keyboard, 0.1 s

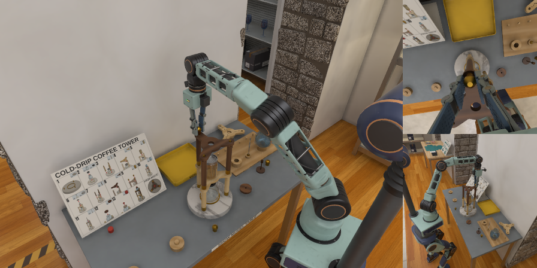R -17 707 929, 0 100 0, 72 0 69, 24. Base. Camera 1846, 0 62 78, 100 1 0

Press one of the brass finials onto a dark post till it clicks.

> x9
